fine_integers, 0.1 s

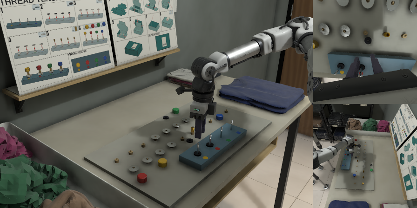R 602 59 69, 0 0 -100, 45 -89 0, 33. Base. Camera -42 793 597, 70 -59 -40, -64 -77 0
60166,5858,6900,-30548,-7286,-65,3261,0,0,0

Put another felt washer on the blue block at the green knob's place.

63655,5879,6358,-30650,-6869,-78,3761,1,4,0
